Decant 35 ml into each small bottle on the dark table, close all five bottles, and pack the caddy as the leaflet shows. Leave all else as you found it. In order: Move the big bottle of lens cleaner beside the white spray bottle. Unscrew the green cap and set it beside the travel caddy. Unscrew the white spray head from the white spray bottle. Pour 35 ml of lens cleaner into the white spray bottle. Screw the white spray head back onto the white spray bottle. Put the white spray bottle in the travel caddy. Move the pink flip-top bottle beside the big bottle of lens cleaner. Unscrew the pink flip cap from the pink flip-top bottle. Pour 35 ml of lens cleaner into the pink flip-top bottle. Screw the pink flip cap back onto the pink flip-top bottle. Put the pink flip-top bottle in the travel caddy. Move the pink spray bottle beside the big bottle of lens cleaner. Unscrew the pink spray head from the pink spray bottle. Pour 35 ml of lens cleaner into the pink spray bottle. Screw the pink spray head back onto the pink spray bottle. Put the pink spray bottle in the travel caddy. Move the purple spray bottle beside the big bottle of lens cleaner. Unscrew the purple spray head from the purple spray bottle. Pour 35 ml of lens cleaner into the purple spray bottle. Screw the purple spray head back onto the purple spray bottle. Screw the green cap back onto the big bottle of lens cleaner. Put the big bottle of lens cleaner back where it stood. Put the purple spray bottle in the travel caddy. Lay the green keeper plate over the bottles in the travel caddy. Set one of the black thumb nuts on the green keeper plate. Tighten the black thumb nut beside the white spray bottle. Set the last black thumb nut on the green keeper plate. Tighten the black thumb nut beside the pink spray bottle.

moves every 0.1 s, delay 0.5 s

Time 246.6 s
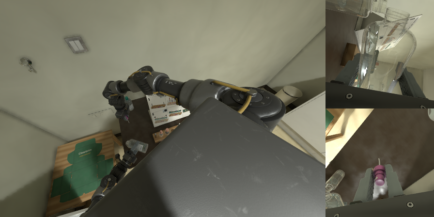C554 R430682358500600500521500598021e482583348 L459692313550500586501400500062e424642208 E456554

hold
hold
hold
hold
hold
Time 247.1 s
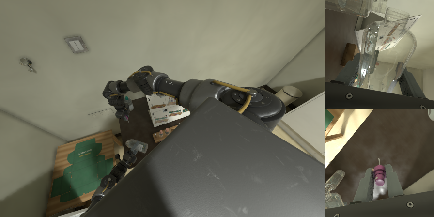C554 R430682358500600500521500598021e482583348 L459692313550500586501400500062e424642208 E456554

L503496499503500508500
L505492499505500516500
L505490498507500521500
L504490498507500523500e495500486
L503492498507500523500e495500488
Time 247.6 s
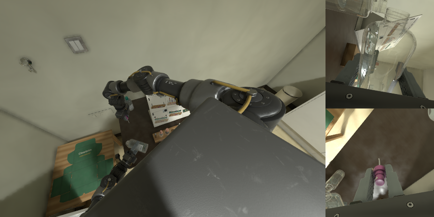C554 R430682358500600500521500598021e482583348 L459692313550500586501400500062e424642208 E456554

L504494499508500523500e495499491
L503499499508500523500e495500494
L503502499508500523500
L503505499507500523500
L504507499507500523500
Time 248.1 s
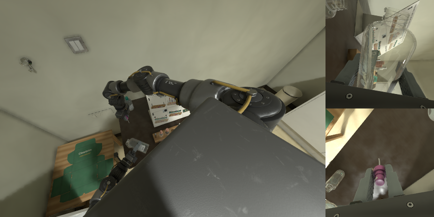C554 R430683358500600500520500598021e482583348 L461688313549509587536407489062e422642201 E456554

L504509499507500523500
L503510499507500524500
L503510499507500523500
L503510499507500523500
L504509498507500523500
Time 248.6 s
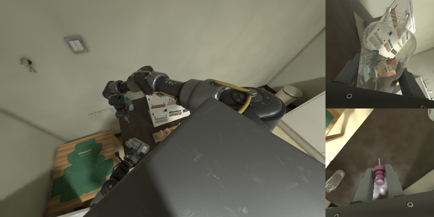C554 R430682358500600500521500598021e482583348 L462690312543516589570432478062e420642199 E456554

L503510499507500523500
L503512499507500522500
L502514499506500519500
L501514499504500512500
L500511500502500506521
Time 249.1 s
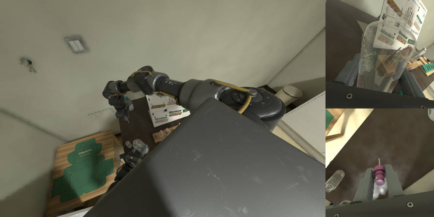C554 R430682358500600500521500598021e482583348 L464695312536521591590467472062e422642199 E456554

L500506500
hold
hold
hold
hold
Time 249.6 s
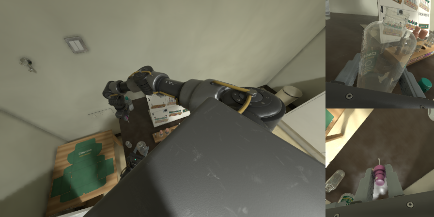C554 R430682358500600500521500598021e482583348 L465701312530522593595499470062e426643202 E456554

hold
hold
hold
hold
R500500498500499500500
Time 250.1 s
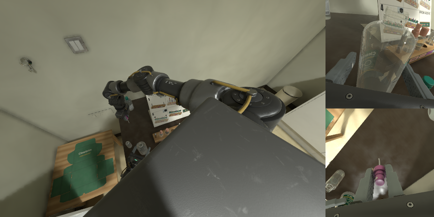C554 R430682358500600500521500598021e482583348 L465702312529522593595500470083e427643202 E456554

R501498490500489500500
R502496480500478500500 L500500498
R504494470500466500500 L497498490
R504494462500459500500 L494495479
R504493460500455500500 L489493467
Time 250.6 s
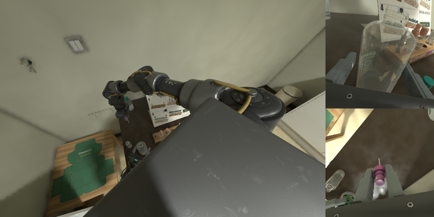C554 R430682357500600500520500598021e482583348 L465702311529522593595500470083e427643202 E456554

R504493458499454500500 L486491462500500500470
R504492459499454500500 L480494470
R505493459500455500500 L475499484
R505494461500456500500 L466505501
R504495462499457499500e484487488 L458509512
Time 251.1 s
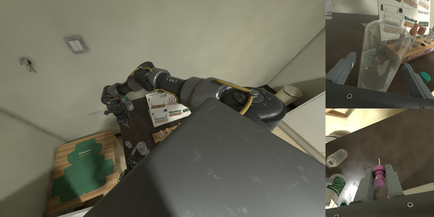C554 R432680342500600501461499592021e482579350 L462700304529522593595500470083e423643194 E456554

R503495469499464499500e484487488 L454511516
R502496476500473500500 L456511516
R501497487500486500500 L466509512
L476505510
L488503505
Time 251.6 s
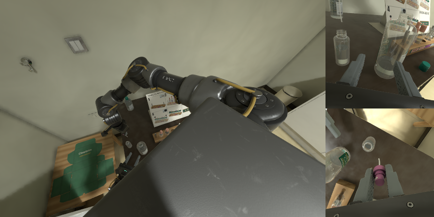C554 R434677323499600500409499542021e478574349 L450700297529522593595500470053e415640188 E456554

R501500501500500500500
hold
R500500499
hold
hold
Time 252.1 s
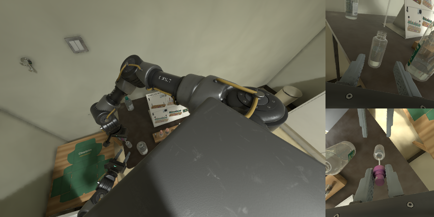C554 R434675315500600500401500510021e473569345 L432705304530522593595500470053e410638198 E456554

L503502510
L506504520
L509506528
R500501501 L509507530
R499507500 L509506528
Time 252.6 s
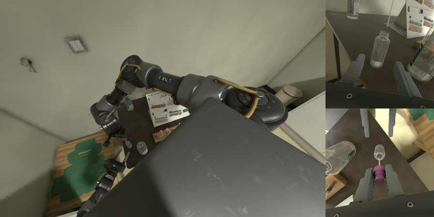C554 R434675315500600500400500510021e473569345 L432705304529522593595500470053e410638198 E456554

R499513499 L507505522500500500470
R500519499 L504503512
R500523501
R502527502
R502529501
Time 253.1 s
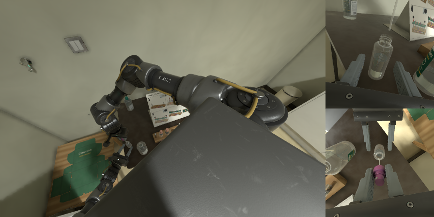C554 R434676315500600500401500510021e473570345 L435707315530522593595500470053e416639209 E456554

R502526501
R500519501
R500510500
hold
hold
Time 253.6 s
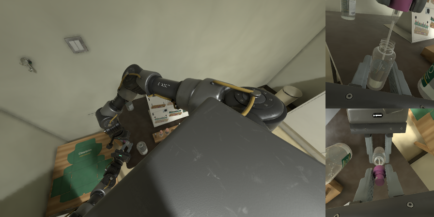C554 R435687315500600500401500510021e473577342 L437708319530522593595500470031e421639216 E456554

hold
hold
R500501501
R500503501
R501504500
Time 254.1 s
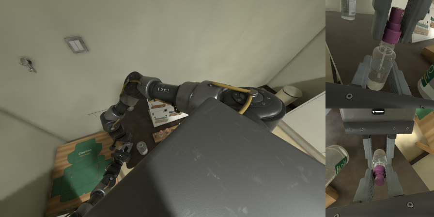C554 R435694315500600500401500510021e473583339 L436708319530522593595500470031e420639216 E456554

R500505500
R500505500
R500505500500503500500
R500503500500521500500
R500502500500541500500
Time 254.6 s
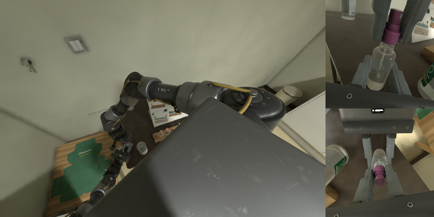C554 R435695315500600500401500510021e474584339 L436708319530522593595500470031e420639216 E456554

R500500500500551500500
R500500500500553500500
R500500500500553500500
R500500500500554500500
R500500500500554500500
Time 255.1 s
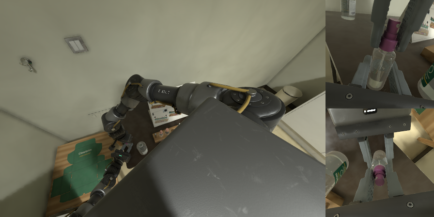C554 R435697315500600500404500529021e474586338 L437708319530522593595500470031e420639216 E456554

R500500500500554500500
R500500500500553500500
R500500500500553500500
R500500500500553500500
R500500500500553500500
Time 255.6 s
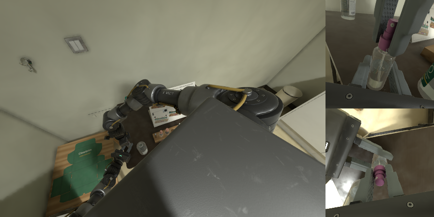C554 R435697315500600500478500598021e481596339 L436708319530522593595500470031e420639216 E456554

R500500500501553500500
R500500500501553500500
R500500500501553500500
R500500500501553500500
R500500500501554500500
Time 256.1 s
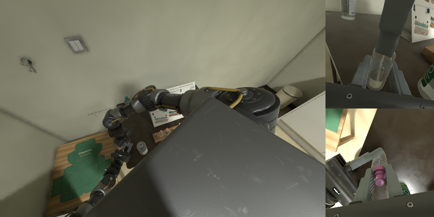C554 R435697315500600500567500575021e485603338 L436708319530522593595500470031e420639216 E456554

R500500500501553500500
R500500500501554500500
R500500500501554500500
R500500500501553500500
R500500500501553500500
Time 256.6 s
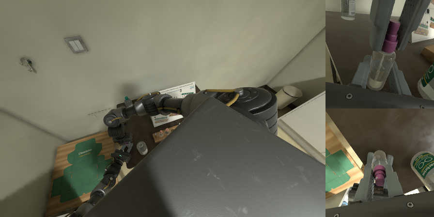C554 R435697315500600500599500488021e489610335 L436708319530521593595500470031e421639216 E456554

R500500500501554500500
R500500500501553500500
R500500500501553500500
R500500500500549500500
R500500500500532500500
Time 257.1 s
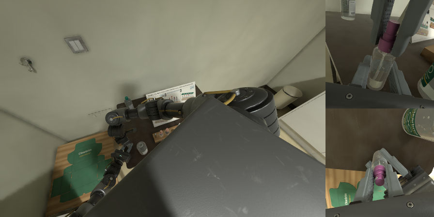C554 R435698315500600500547500412021e492616331 L437708319530521593595500470031e421639216 E456554

R500500500501513500500
hold
hold
R500500500500500500510
hold
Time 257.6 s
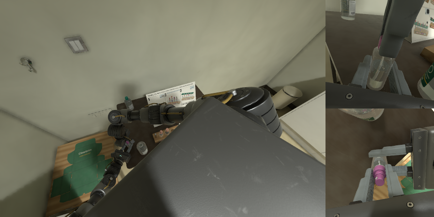C554 R435698315500600500466500406021e494621326 L436708319530522593595500470031e420639216 E456554

hold
hold
R500500500500497500500
R500499500500478500500
R500499501500458500500
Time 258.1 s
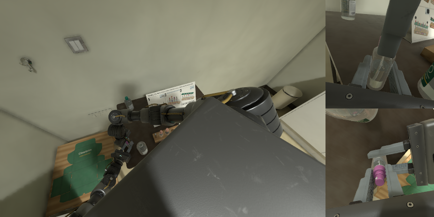C554 R435698315500600500464500407024e494621326 L436708319530522593595500470031e421639216 E456554

R500500501500448500500
R500501500500446500500
R500500500500445500500
R500499500500445500500
R501499500500445499500
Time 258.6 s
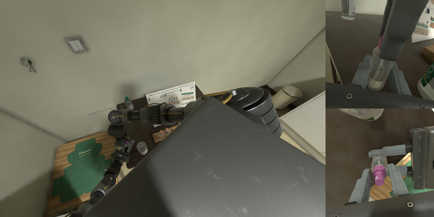C554 R435698315500600500493500400031e494619328 L436708319530522593595500470031e420639216 E456554

R500500500500445500500
R499500500500446500500
R500500500500445500500
R500499500500445500500
R501500500500445500500
